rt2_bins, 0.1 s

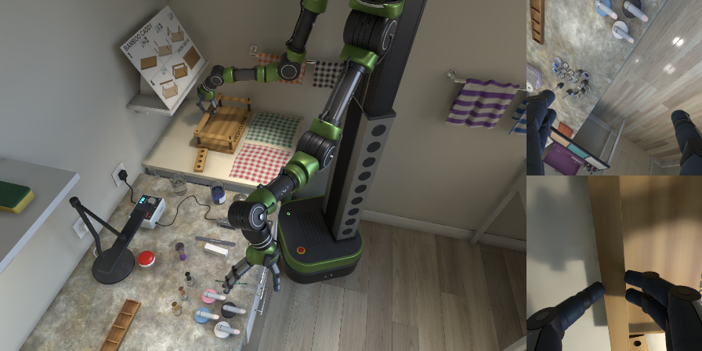R 550 -401 110, 1 -1 -100, -89 45 -2, 21, tips 0 -19 145, 12 19 146, -12 19 146. L 532 685 298, 33 34 -88, -94 6 -33, 126, tips 0 75 145, 12 -74 147, -12 -74 147. Base. Camera 603 1122 1219, -15 -67 -73, -98 22 0

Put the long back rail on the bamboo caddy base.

0 128 128 127 128 128 128 243 128 128 128 128 128 128 128 128 128 128 128 128 128 128 128 0 128 128 128 128 128 128 128 128 128 128 128 128
